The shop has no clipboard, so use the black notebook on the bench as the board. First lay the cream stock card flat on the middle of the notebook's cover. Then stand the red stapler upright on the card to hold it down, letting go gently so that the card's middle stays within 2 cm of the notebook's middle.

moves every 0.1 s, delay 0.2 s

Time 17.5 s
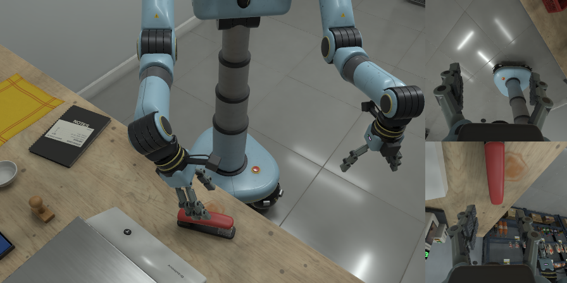C550 R498677358546588488525500597066e466636444 L601688391500600500401500487104e591649468

R500516500e500521499 L500517500e500520499
R500511501e500520499 L500511500e500518498
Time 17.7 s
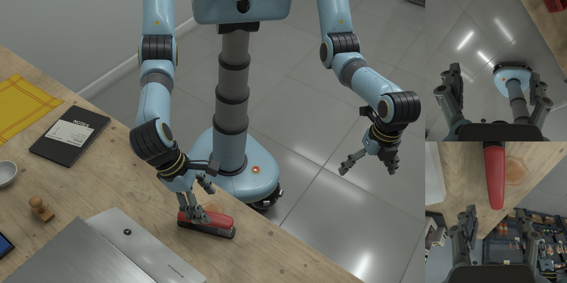C550 R498681358546588488525500597066e466641444 L601692391500600500401500487104e591653468

R500504501e500511499 Le500510498
hold
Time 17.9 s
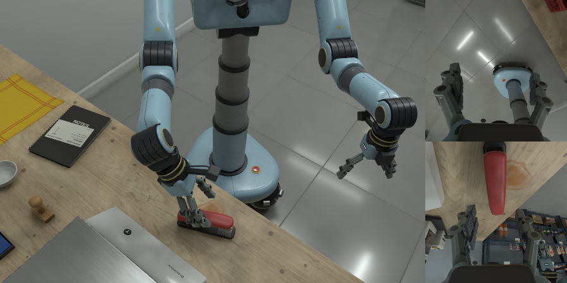C550 R498685358546588488525500597066e466645444 L601696391500600500401500487104e591658468

hold
hold
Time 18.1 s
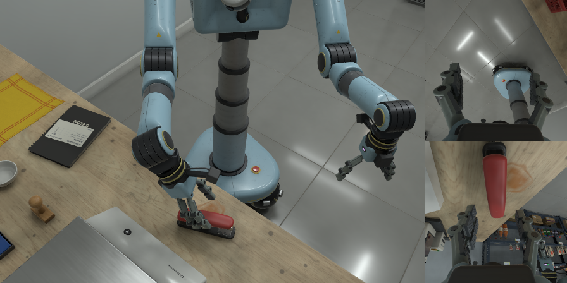C550 R498687358546588488525500597066e466649444 L601697391500600500401500487104e591660467

hold
R500509501
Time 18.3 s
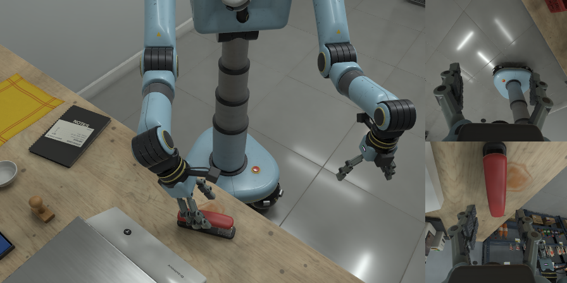C550 R498686358546588488525500597066e466648444 L601697391500600500401500487104e591660467

R501518501
R501523502
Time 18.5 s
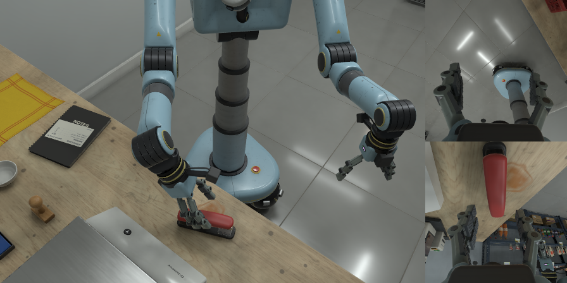C550 R498686358546588488525500597066e466648444 L601697391500600500401500487104e591660467

R501522501500500500492
R501517501
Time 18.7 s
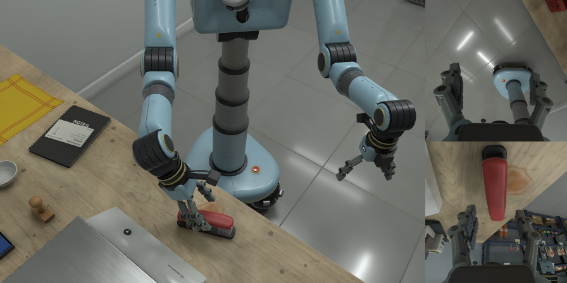C550 R498690358546588488525500597066e466649444 L601697391500600500401500487104e591660467

R500510500500500500477
R500505500
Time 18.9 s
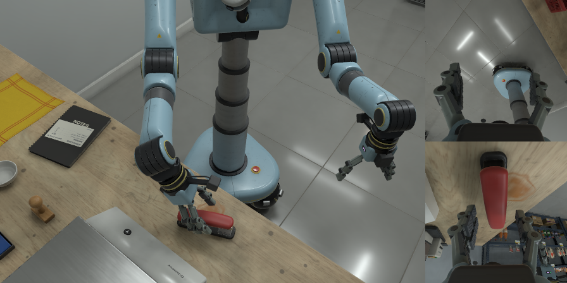C550 R498695358546588488525500597065e466650445 L601697391500600500401500487104e591660467

R500502500499500500469
R500501501
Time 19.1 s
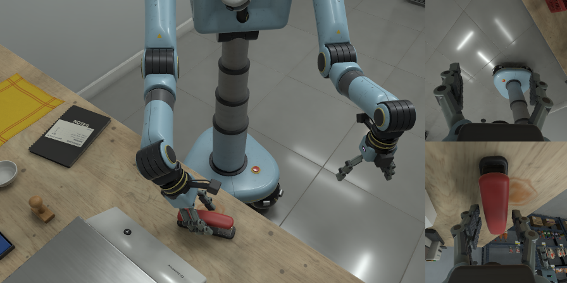C550 R499698358547588488525499597051e466650445 L601697391500600500401500487104e591660467

hold
hold
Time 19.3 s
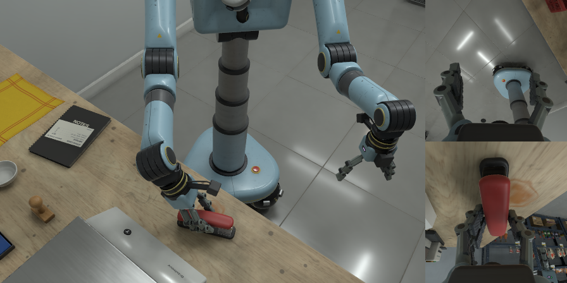C550 R499698358547588488525500597040e466650445 L601697391500600500401500487104e591660467

R500499501
R500495501
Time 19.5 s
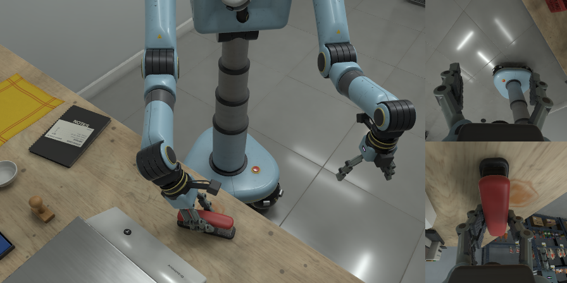C550 R499698358547588487525500597035e466651445 L601697391500600500401500487104e591660467

R499490501
R497482502
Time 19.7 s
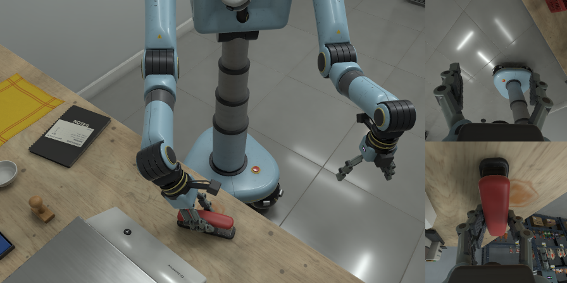C550 R499698358547588488525500597034e466651445 L601697391500600500401500487104e591660467

R494478504
R495484504
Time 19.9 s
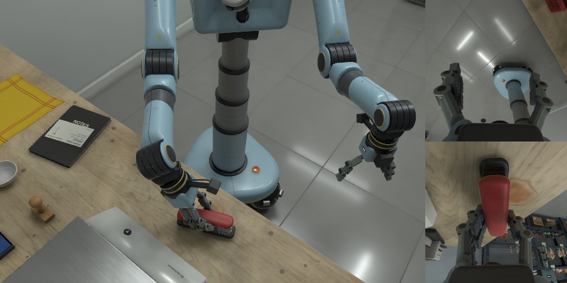C550 R499697358547588488525500597034e466651445 L601697391500600500401500487104e591660467

R498493502501500500500
hold
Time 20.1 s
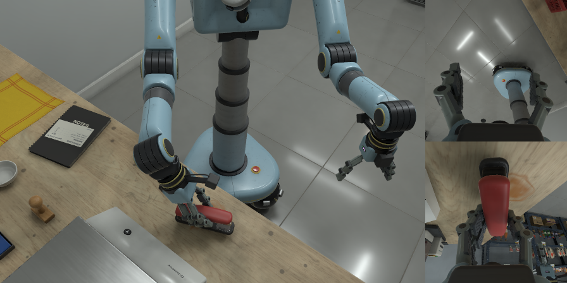C550 R497692359546588487525501597034e465652446 L601697391500600500401500487104e591660467

hold
R488497510500498500500
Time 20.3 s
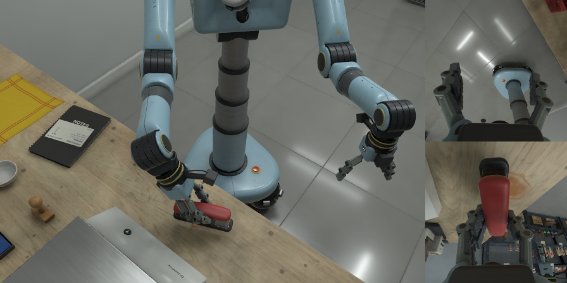C550 R497691360547588488525500597034e465652445 L601697391500600500401500487104e591660467

R474495519500495500500
R463494526500494500500
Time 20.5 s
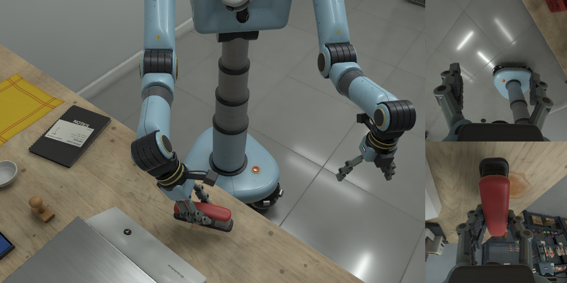C550 R497691359546588488525500597034e465651445 L602697391500600500401500487104e591660467

R458494530500493500500
R455494533500492500500
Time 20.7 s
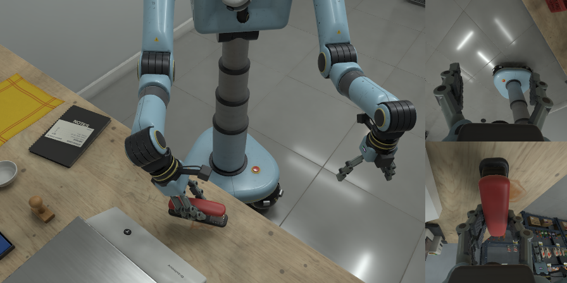C550 R492690363547588489522500597034e461655448 L602697391500600500401500487104e591660467

R455495534501492500500
R455496534501492499500
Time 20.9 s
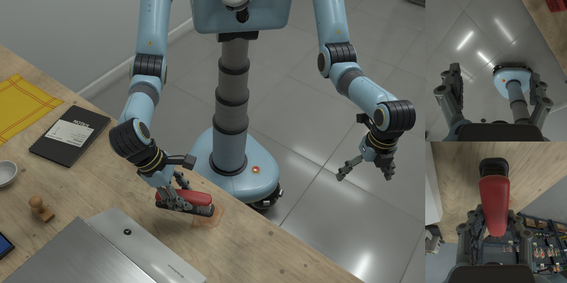C550 R483689369547588491518501598034e454660451 L601697391500600500401500487104e591660467

R454496533501493499500
R454497533500493500500
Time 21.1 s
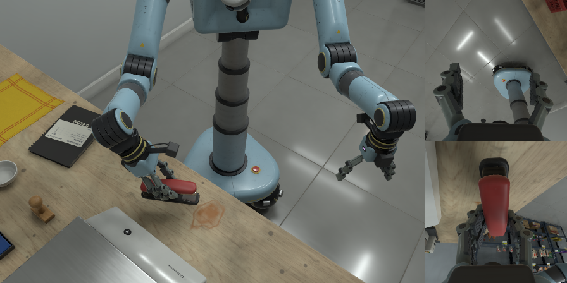C550 R473688376547588493512501599034e446664456 L602697391500600500401500487104e591660467

R454497533500493500500
R454497534501493500500
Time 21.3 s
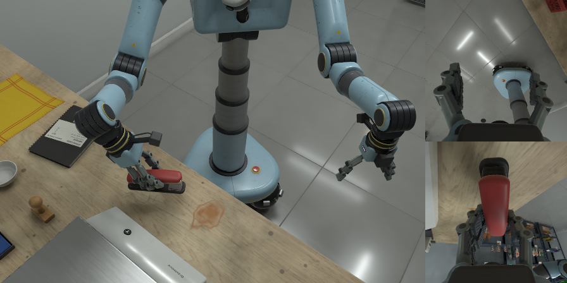C550 R464687383548588496507501600034e437666460 L601697391500600500401500487104e591660467

R454498534501493500500
R454499534501492500500
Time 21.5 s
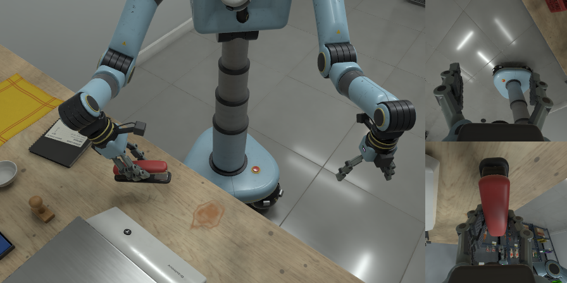C550 R454687390548588498502501600034e427666466 L601697391500600500401500487104e591660467

R454498534501492500500
R454498533501492500500
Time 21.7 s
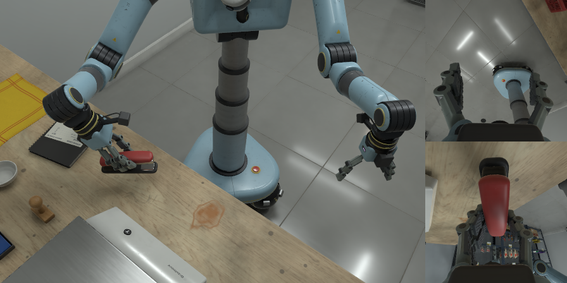C550 R447686396548588500499501600034e418665472 L601697391500600500401500487104e591660467

R454499534500491500500
R454500534500491500500
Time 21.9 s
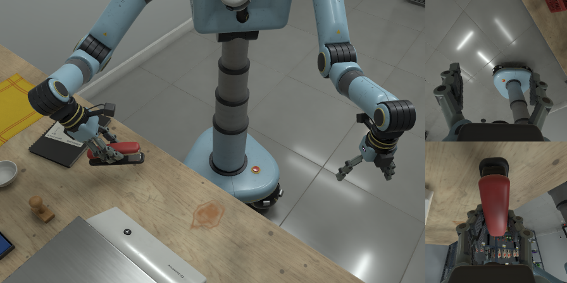C550 R434687404548588504491500600034e408662478 L601697391500600500401500487104e591660467

R454501534501491500500
R454502533501489501500
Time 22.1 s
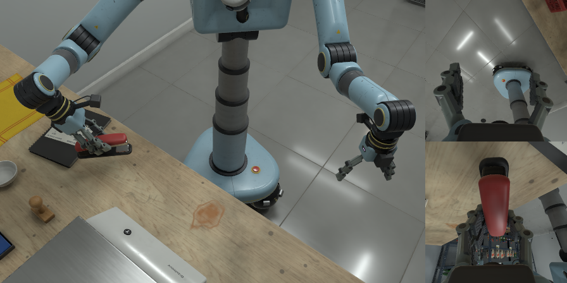C550 R425687411548588507485501599034e400657485 L601697391500600500401500487104e591660467

R455503533500488501500 L500500500
R458505531500491500500
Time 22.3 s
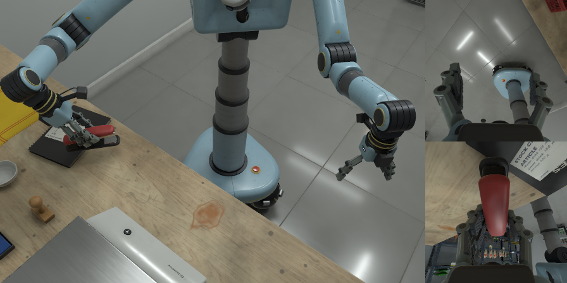C550 R415687419547587510478500598035e392651491 L601697391500600500401500487104e591660467

R462508528500494500500
R473512520
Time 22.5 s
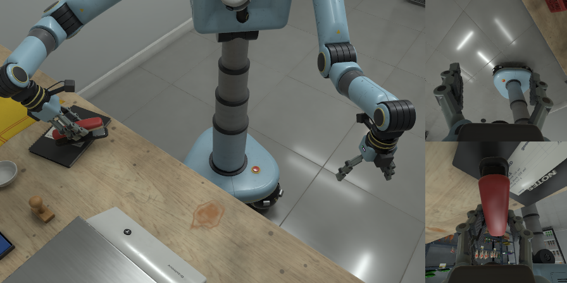C550 R405688425546588514470500595035e387644496 L601697391500600500401500487104e591660467

R485515511
R494513505
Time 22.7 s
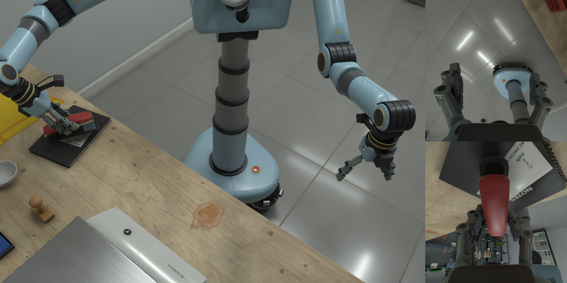C550 R397690431546587516465501594035e383638501 L601697391500600500401500487104e591660467

R498509502
R500504501
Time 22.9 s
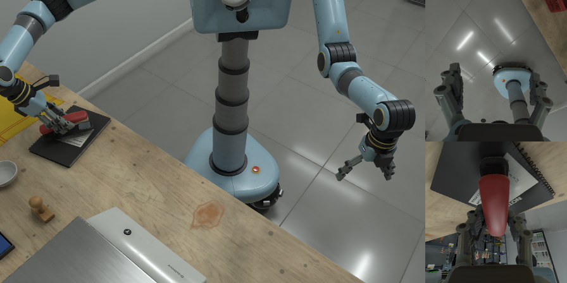C550 R393694434546587517465501594035e382636502 L601697391500600500401500487104e591660467

hold
R500501500
